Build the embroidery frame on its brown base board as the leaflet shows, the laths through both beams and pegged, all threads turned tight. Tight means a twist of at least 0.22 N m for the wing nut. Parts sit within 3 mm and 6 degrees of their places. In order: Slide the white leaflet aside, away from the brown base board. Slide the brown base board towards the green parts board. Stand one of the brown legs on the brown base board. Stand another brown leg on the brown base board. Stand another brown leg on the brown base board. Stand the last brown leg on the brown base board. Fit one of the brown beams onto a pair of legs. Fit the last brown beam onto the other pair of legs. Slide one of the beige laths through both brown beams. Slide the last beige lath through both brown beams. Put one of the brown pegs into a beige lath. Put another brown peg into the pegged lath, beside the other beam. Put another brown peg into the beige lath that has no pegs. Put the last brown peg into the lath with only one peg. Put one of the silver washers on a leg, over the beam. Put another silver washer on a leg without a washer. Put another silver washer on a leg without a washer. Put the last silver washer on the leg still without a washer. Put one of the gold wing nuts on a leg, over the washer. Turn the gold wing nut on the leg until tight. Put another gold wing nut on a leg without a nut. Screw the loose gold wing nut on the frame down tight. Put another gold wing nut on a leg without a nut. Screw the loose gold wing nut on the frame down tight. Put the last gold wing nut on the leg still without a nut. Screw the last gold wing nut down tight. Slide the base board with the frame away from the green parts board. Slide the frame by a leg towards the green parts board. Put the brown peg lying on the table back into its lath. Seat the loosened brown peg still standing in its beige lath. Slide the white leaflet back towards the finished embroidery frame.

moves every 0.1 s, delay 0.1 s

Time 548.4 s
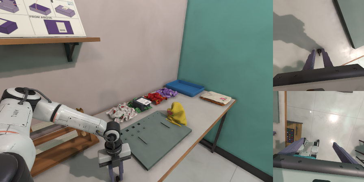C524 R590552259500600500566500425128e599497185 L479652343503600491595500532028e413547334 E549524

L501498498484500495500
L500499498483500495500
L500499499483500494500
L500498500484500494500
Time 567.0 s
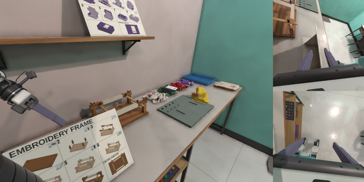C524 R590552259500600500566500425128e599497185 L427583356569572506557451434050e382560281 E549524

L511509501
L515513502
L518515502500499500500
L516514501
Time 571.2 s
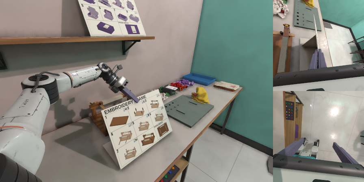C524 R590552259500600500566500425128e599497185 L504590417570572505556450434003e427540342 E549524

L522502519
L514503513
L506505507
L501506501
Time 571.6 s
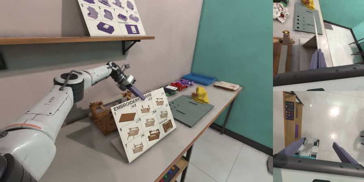C524 R590552259500600500566500425128e599497185 L513592424569572506557451434003e448541347 E549524

L499504499
L499501499
hold
hold
L500501500500500500540
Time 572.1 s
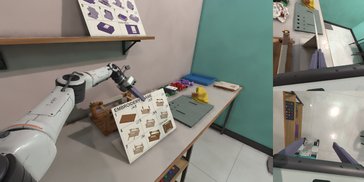C524 R590552259500600500566500425128e599497185 L513593425570572506557450434003e447541347 E549524

L500501500500500500540
L501500499500500500540
L501500499500500500540
L500500500500500500540
L499500501500500500522
hold
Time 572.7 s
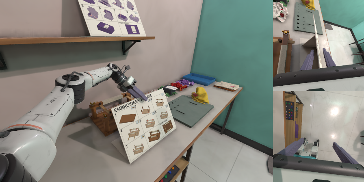C524 R590552259500600500566500425128e599497185 L513593424570572506557450434043e447541348 E549524

hold
hold
hold
L494494499
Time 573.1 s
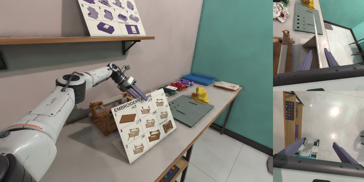C524 R590552259500600500566500425128e599497185 L513593424570572506557450434050e447541348 E549524

L488487499
L482482498
L479480498500500501510
L474480497502499502500
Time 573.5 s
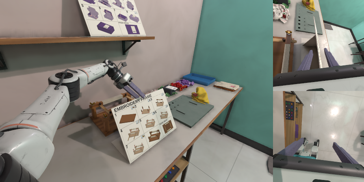C524 R590552259500600500566500425128e599497185 L507587424569572506557451434050e443539347 E549524

L470483494505498503500
L461486491509496504500
L456488490512495505500
L454489489513495506500
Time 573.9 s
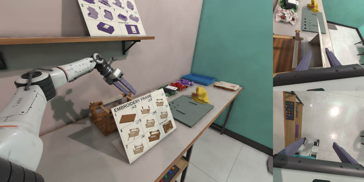C524 R590552259500600500566500425128e599497185 L491580421565574517563461433060e425537341 E549524

L454488488513495506500
L454488488513495506500
L454488489513495507500e473530473
L455488489513495507500
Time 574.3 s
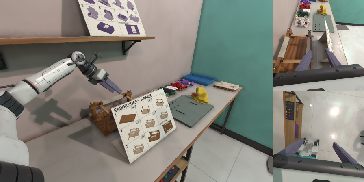C524 R590552259500600500566500425128e599497185 L471574416555574539571482432060e405547327 E549524

L458489490512495506500
L468492492509496504500
L480495495505498503500
L491498498
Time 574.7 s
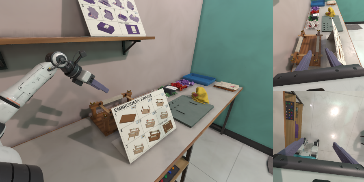C524 R590552259500600500566500425128e599497186 L454569412546570555577499436060e396559315 E549524

L498500499500500501500
hold
L500500500
hold
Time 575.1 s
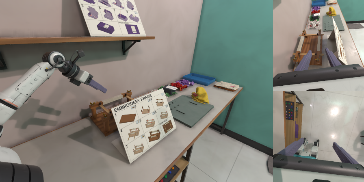C524 R590552259500600500566500425128e599497185 L453569412545570555577500436060e396559315 E549524

hold
hold
hold
hold
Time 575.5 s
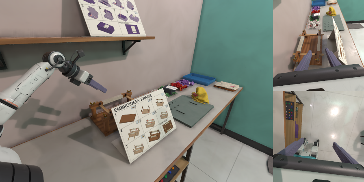C524 R590552259500600500566500425128e599497185 L453569412546570555577500436060e396559315 E549524

hold
hold
hold
hold
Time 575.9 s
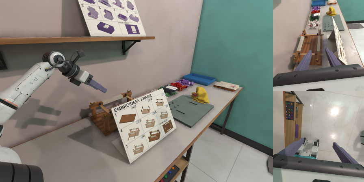C524 R590552259500600500566500425128e599497185 L453569412546570555577500436060e396559315 E549524

done
